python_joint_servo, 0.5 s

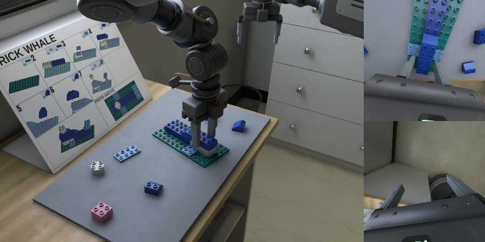R joints 35 -4 -3 67 -6 -102 46, 619 -204 125, 0 0 -100, -59 -81 0, 110. L joints 68 30 -117 109 -58 -29 -6, 364 218 54, 0 0 -100, 17 -99 0, 46. Torso joints 866. Base. Camera -245 713 637, 68 -47 -56, -57 -82 0
right.servo_j([0.612, -0.063, -0.048, 1.164, -0.110, -1.782, 0.809])
right.gripper.move(0.110)
left.servo_j([1.192, 0.528, -2.051, 1.899, -1.015, -0.514, -0.097])
left.gripper.move(0.046)
torso.move(0.866)
base.move(0.000, 0.000, 0.000)

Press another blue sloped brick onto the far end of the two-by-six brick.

right.servo_j([0.611, -0.062, -0.049, 1.161, -0.109, -1.778, 0.809])
left.servo_j([1.238, 0.466, -1.964, 1.875, -1.125, -0.441, 0.503])
torso.move(0.867)
